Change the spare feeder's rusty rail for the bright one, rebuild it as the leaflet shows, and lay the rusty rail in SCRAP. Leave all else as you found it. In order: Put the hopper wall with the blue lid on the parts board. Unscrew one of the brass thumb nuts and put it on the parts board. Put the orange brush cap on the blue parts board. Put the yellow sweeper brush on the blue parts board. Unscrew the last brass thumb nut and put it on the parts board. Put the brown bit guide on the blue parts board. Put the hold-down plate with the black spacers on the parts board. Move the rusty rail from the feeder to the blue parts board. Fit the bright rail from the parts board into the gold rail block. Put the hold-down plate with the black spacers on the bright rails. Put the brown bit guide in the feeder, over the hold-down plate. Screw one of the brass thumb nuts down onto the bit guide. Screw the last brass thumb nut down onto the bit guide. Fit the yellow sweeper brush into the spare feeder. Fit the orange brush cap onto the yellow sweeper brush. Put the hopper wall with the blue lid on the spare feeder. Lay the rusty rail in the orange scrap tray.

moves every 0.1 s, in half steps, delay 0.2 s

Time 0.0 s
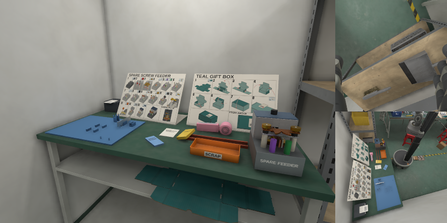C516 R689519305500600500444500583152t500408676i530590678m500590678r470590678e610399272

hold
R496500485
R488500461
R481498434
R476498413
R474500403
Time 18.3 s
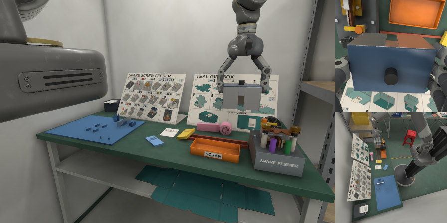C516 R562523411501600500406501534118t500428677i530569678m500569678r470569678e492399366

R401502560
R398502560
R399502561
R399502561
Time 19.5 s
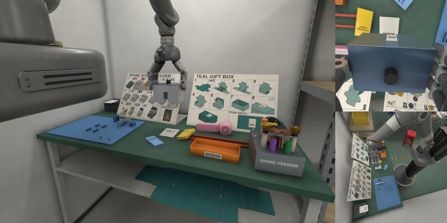C516 R495526452500600500407500537118t500428677i530569678m500569678r470569678e461397382

R399504558
R398506557e448524531
R400510554e448526531
R399516553
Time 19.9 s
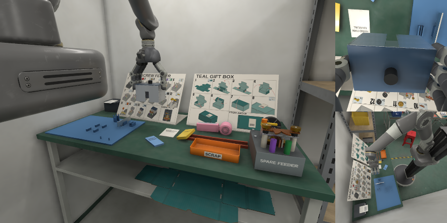C516 R476527464500600500407500537118t500428677i530569678m500569678r470569678e454399386

R399522547
R399526544
R396528541
R396530541
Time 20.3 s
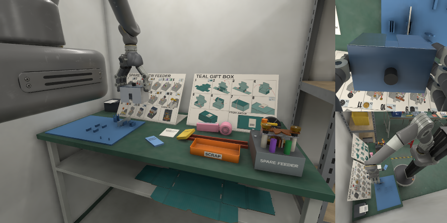C516 R453532475500600500407500537118t500428677i530569678m500569678r470569678e443406393

R395532540
R397532540
R397532540
R397532540
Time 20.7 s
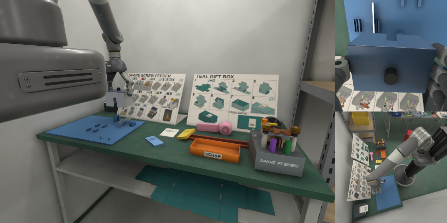C516 R427540486500600500407500537118t500428677i530569678m500569678r470569678e430420402

R397532540501502501500e442572522
R400534540e445582522
R416544532e461582520
R438552524503498500500e472578517
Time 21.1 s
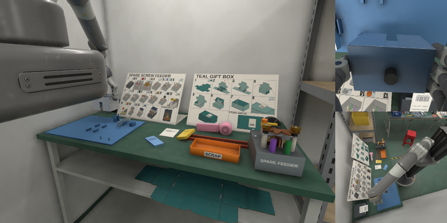C516 R407547494500600499407500538118t500428677i530569678m500569678r470569678e421432406

R471552513e486558514
R493546504
R503534500
R503520500
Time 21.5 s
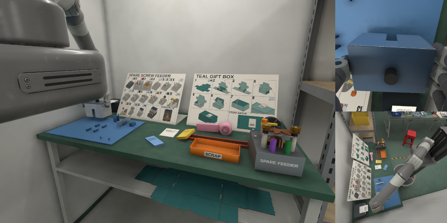C516 R395558499501600499407501537118t500428677i530569678m500569678r470569678e414449410

R501506501
R499504499
hold
R500502500
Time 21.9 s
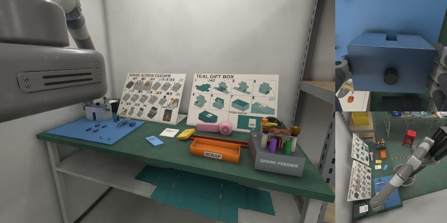C516 R396562499500600501407500537118t500428676i530569678m500569678r470569678e415452411

R500498500
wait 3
R500500500t500513502i500494501m500494501r500494501
Rt500505500i500497500m500497500r500497500
Rt500499500i500501500m500501500r500501500
Rt500498500i500502500m500502500r500502500
Rt500497500i500503500m500503500r500503500
Rt500497500i500504500m500504500r500504500
Rt500492500i500510500m500510500r500510500
Rt500493500
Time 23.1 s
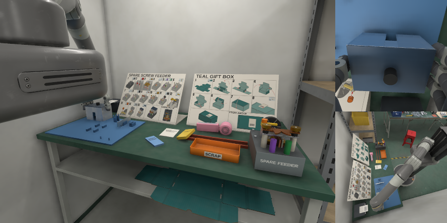C516 R395562499500600500407500537125t500424676i530572678m500572678r470572678e415452411

Rt500495500
hold
hold
hold
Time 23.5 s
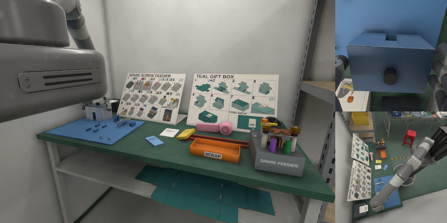C516 R395562499500600500407500537140t500417676i530580678m500580678r470580678e415452411

hold
R500486500
R501466499
R501442499
R501424499
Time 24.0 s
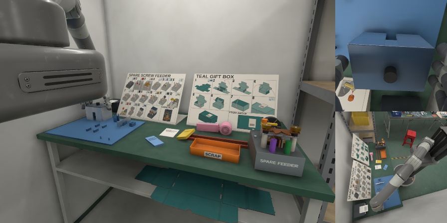C516 R395560499500600501407500537141t500417676i530580678m500580678r470580678e415451411

R510426490
R524440473
R539460457
R550476445
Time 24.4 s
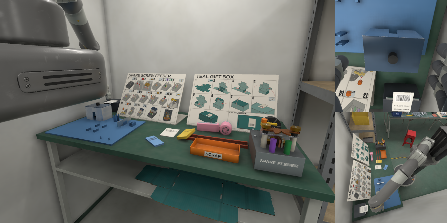C516 R398544496500600501407500537141t500417676i530580678m500580678r470580678e416435406

R547488448
R538490458
R521494476
R508498491
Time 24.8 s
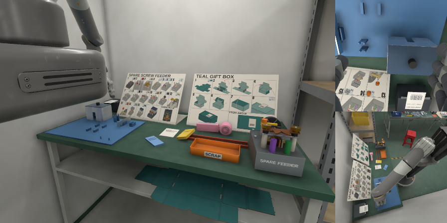C516 R408540485500600501407499537141t500417676i530580678m500580678r470580678e421420400

hold
R500502500
hold
Rt500499500i500505499m500501500r500505499
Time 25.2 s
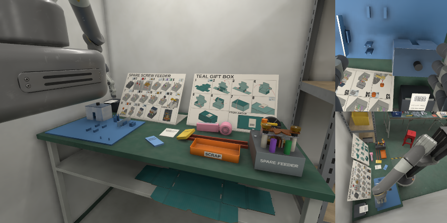C516 R408540484500600501407500537141t500417676i530580678m500580678r470580678e421419400

Rt500496500i500513496m500504500r500514496
Rt500493500i500531488m500508500r500531488
Rt500492500i500533485m500508500r500531486
Ri500531482m500506500r500530483
Ri500517488
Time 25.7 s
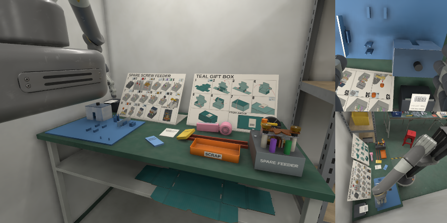C516 R408540484500600500407500537149t500413676i530594675m500585678r470594675e421420400

hold
Rr500502498
R501500499500502500500t500503500m500497500
R513498493500508500500t500511500m500489500
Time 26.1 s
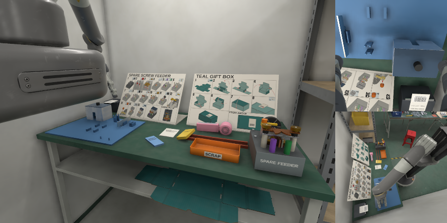C516 R408540484500600500407500537152t500407676i530624658m500591678r470623659e421420400

R528496483500514500500t500512500m500488500
R545496471500522500500t500511500m500489500
R559496462500530500500t500509499m500489499e511466480
R567494456500534500500t500507500m500489500e512464479
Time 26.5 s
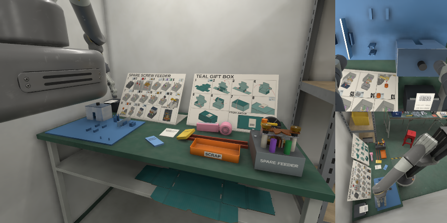C516 R411539482500600500409500542142t500416676i530624657m500581679r470622660e422418399

R569494455499534499500t500506500m500489500
R571494455499536499500t500506500m500488500
R571494455500536500500t500507500m500489500
R570494454499536501500t500508500m500489500
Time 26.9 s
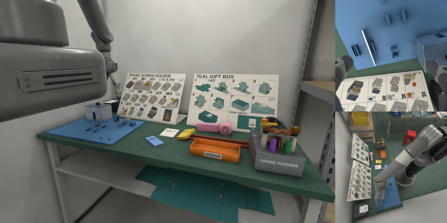C516 R427538472501600500425500566117t500426676i530624657m500567678r470622660e426408393

R570494454497536500500t500508499m500488500
R571496455499534499500t500509499m500488500
R569496455500534500500t500509500m500488500
R570494454500536500500t500509500m500488500e514480483
